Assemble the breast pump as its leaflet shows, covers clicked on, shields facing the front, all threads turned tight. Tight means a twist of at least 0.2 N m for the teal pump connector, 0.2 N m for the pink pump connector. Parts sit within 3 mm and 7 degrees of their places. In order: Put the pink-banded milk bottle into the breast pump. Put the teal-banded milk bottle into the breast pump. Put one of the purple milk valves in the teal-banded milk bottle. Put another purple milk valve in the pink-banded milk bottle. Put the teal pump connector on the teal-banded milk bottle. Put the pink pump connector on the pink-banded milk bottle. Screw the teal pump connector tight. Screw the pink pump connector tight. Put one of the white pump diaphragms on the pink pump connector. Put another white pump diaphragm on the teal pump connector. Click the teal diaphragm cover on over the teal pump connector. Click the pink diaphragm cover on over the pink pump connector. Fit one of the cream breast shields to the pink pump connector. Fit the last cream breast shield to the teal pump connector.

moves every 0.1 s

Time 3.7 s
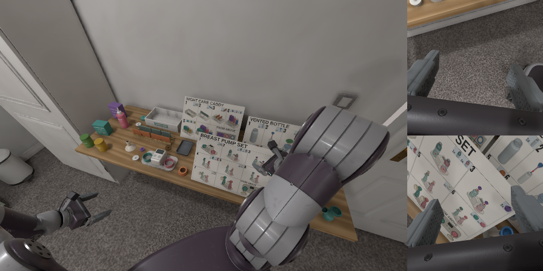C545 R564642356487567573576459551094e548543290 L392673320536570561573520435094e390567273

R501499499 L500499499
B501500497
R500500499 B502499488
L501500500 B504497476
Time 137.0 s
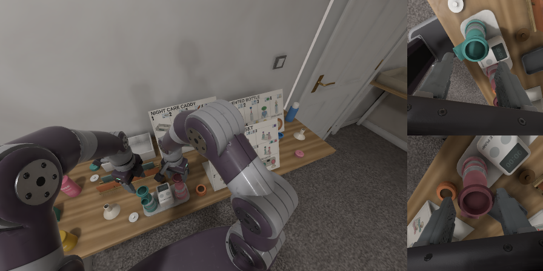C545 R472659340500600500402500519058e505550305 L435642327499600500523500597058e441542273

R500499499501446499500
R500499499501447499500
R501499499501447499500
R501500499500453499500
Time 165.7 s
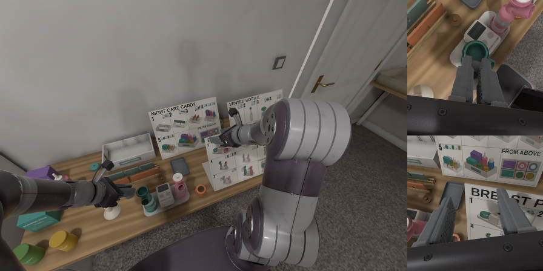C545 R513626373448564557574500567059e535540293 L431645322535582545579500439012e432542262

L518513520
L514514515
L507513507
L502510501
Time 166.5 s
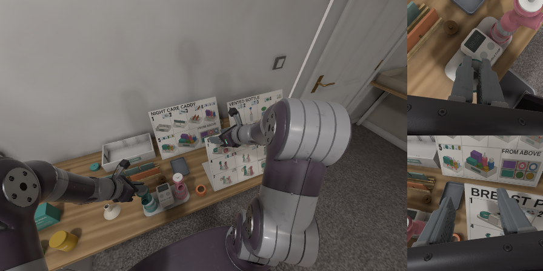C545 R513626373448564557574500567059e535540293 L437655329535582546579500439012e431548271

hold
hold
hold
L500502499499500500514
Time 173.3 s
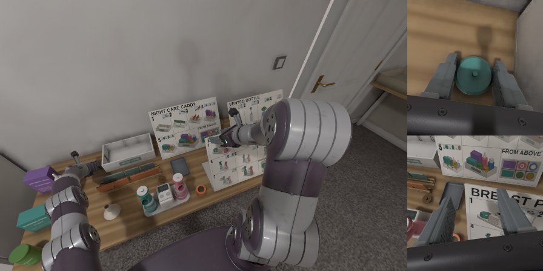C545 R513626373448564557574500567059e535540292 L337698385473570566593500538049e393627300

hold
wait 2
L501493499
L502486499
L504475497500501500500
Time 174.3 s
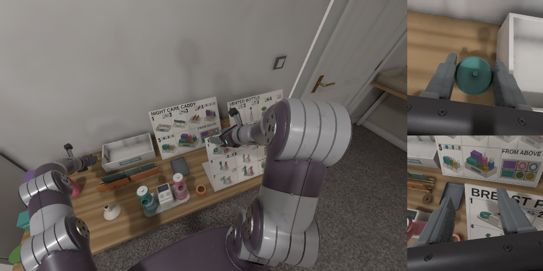C545 R514626373448564557574500567059e535540292 L342680382476570567595501532049e393601300

L520451483500510499500
L521451483499510499500
L521452483499511499500
L522453483499511500500
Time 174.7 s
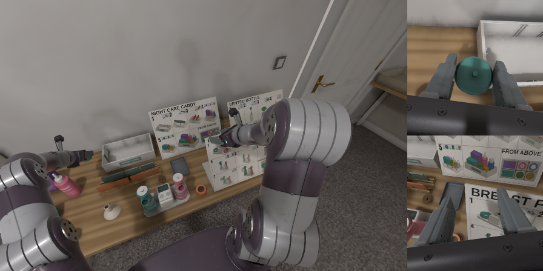C545 R513626373448564557574500567059e535540292 L350659376486570570598501519049e396579293

L523457482500511500500
L528467478500511499500
L533479473499512499500
L538490468499512499500
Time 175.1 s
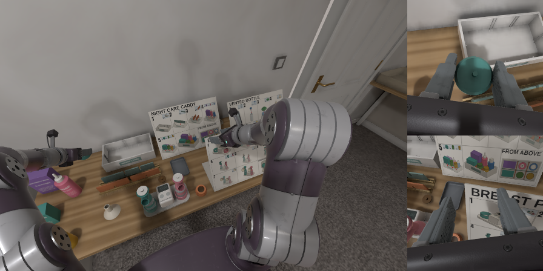C545 R513626373448564557574500567059e535540292 L361645367497570571600501503049e402564285

L541496465500511499500e512475482
L543499464500511499500e512477483
L543500465499511500500e512481483
L544501464499511500500e513483483
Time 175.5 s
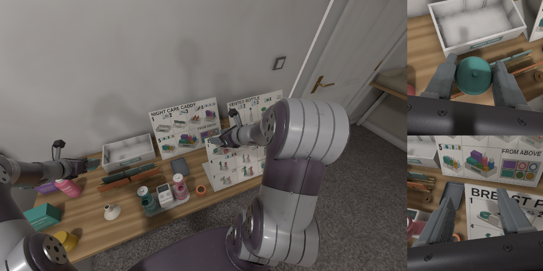C545 R513627373448564557574500567059e535540293 L379645353508570571599501488049e408555278

L544499464500511499500
L543499464500512499500
L543500464499512499500
L543500465499511499500
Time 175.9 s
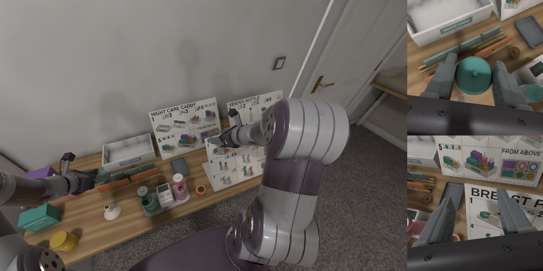C545 R513627373448564557574500567059e535540293 L397645338519570569596501472049e414548270

L543500465499511499500
L543500464500511499500
L543500464500511499500
L542500465500509499500
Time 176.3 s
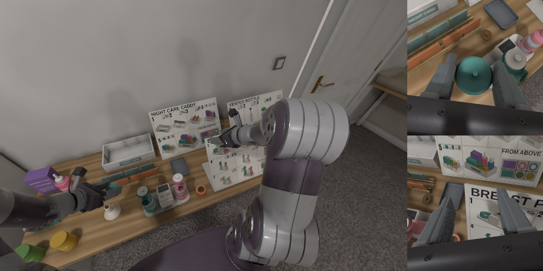C545 R513627373448564557574500567059e535540293 L415646323529570565591501459049e421544263

L538500468499506499500
L529499476
L519499484500502500500
L509500492
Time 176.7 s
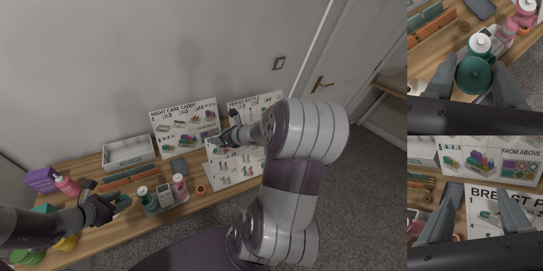C545 R513627373448564557574500567059e535540293 L427646313532570564589501454049e427542257

hold
hold
hold
L504501505
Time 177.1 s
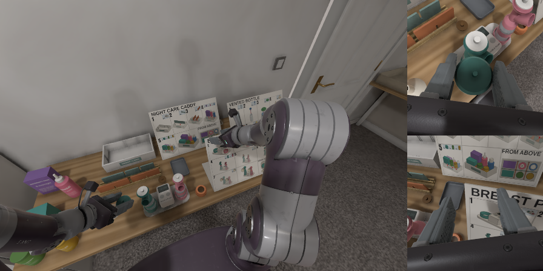C545 R513627373448564557574500567059e535540293 L428646312533570563588501453049e428542257

L509502513
L513504523499500500500
L516507530
L516509530500501501500
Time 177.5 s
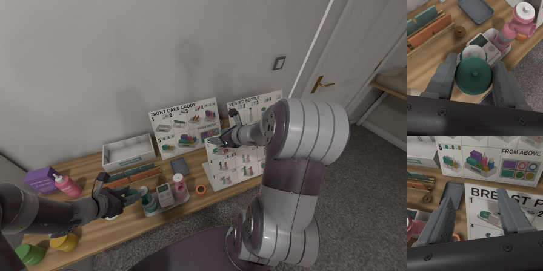C545 R513627373448564557574500567059e535540293 L433648322533571562588500453049e429544263

L514511525
L509513514
L503514505
L500513500
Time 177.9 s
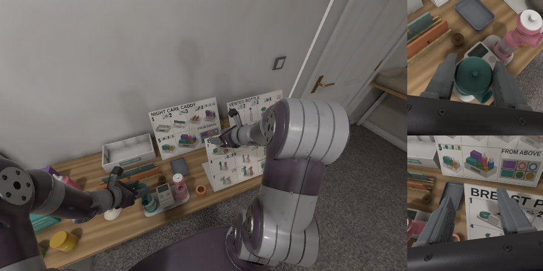C545 R513627373448564557574500567059e535540293 L437654329533571562588501452049e429548271

L500510499
L500507499
L500504499
hold
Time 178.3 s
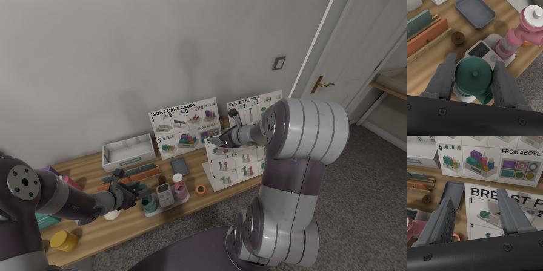C545 R513627373448564557574500567059e535540294 L437656329533571563588501452049e427550273

hold
L500506499
L500507499
L500508499
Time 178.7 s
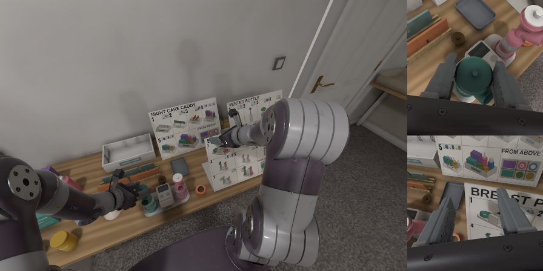C545 R513627373448564557574500567059e535540294 L437657330533570563588501452049e427551274

L500508499
hold
hold
L500507499498500500514
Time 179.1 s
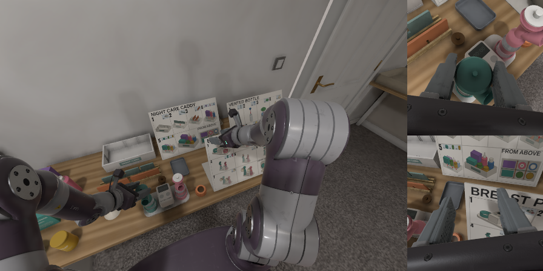C545 R513627373448563557574500567059e535540294 L437657329533570563588501453052e427551274

L500504499
L500496501
L500489498
L499482494501500500500
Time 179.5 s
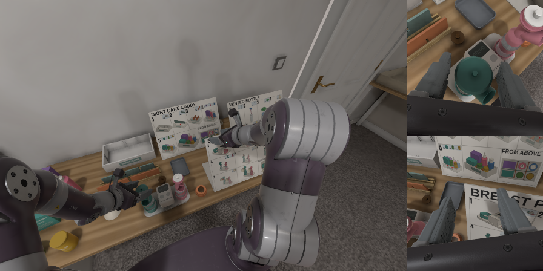C545 R513627373448564557574500567059e535540293 L437655329533571562588501453063e428550272

L497476492
L494473489501500500500
L492472486
L493478487
